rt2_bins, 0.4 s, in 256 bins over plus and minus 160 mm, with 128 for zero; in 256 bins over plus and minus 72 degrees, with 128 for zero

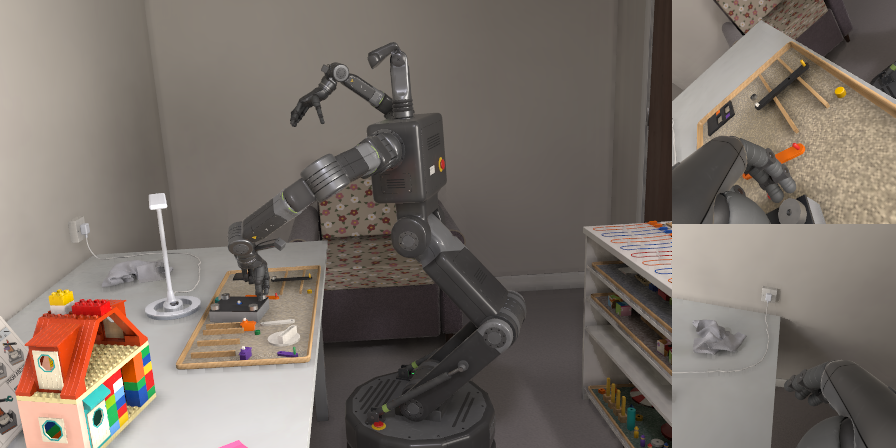R 461 -225 478, -5 41 -91, 99 12 0, 96, tips 15 -12 123, 21 106 124, 4 106 125, -13 107 122, -28 104 102. L 308 461 57, -1 0 -100, -33 94 0, 34, tips 15 -22 125, 24 -72 125, 7 -72 125, -10 -41 65, -21 -39 59. Base. Camera -648 1992 696, 41 -88 -24, -91 -40 -7

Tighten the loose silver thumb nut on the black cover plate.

0 127 128 128 128 128 128 0 128 128 128 128 128 128 128 128 128 128 128 128 128 128 128 128 128 128 128 128 169 168 128 126 128 128 129 128 128 129 128 128 129 128 128 127 129 128 128 128
